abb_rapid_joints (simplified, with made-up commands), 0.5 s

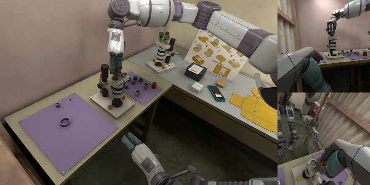R joints 122 51 -92 94 127 -76 -72, 694 -178 233, 1 1 -100, -36 93 0, 16, tips 21 39 153, 34 75 155, 9 76 155. L joints 1 12 -12 141 28 -42 9, 459 18 30, 32 -60 -73, -89 9 -46, 119, tips 21 14 152, 30 -130 154, 6 -130 154. Torso joints 420. Base. Camera 402 366 636, 22 -72 -65, -91 -39 13
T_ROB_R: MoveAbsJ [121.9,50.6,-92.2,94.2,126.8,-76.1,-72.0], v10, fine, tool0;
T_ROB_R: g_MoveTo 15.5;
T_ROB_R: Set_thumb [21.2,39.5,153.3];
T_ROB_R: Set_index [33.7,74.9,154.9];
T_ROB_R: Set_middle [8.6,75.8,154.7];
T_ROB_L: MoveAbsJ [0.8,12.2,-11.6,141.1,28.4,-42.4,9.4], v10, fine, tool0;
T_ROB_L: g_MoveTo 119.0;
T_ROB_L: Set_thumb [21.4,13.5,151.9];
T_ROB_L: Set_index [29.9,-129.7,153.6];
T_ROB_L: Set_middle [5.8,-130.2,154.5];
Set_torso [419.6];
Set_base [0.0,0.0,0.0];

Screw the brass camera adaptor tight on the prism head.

T_ROB_R: MoveAbsJ [128.1,59.4,-99.9,109.0,106.8,-50.8,-21.6], v150, fine, tool0;
T_ROB_R: g_MoveTo 0.0;
T_ROB_R: Set_thumb [23.1,55.4,148.3];
T_ROB_R: Set_index [32.7,66.8,151.8];
T_ROB_R: Set_middle [8.8,68.2,151.4];
T_ROB_L: MoveAbsJ [0.8,12.2,-11.6,141.0,28.4,-42.3,9.4], v10, fine, tool0;
T_ROB_L: Set_thumb [21.3,13.5,151.9];
T_ROB_L: Set_index [30.0,-129.6,153.6];
T_ROB_L: Set_middle [5.8,-130.1,154.5];
Set_base [0.0,0.1,0.0];
